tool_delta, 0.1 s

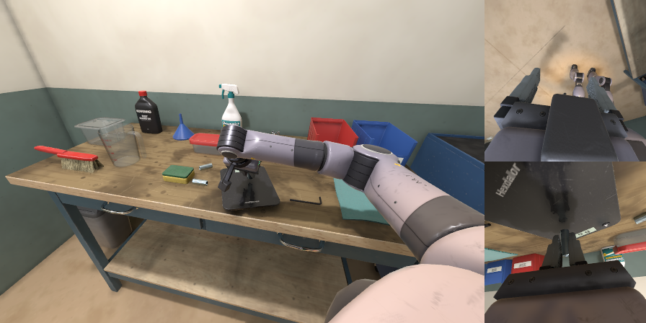R 23 330 512, 22 77 60, -93 -1 36, 17. L -539 229 73, 0 100 0, 85 0 53, 94. Camera 1290, 0 49 87, 100 0 0

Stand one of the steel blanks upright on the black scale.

R501500501500500500483 L500500500
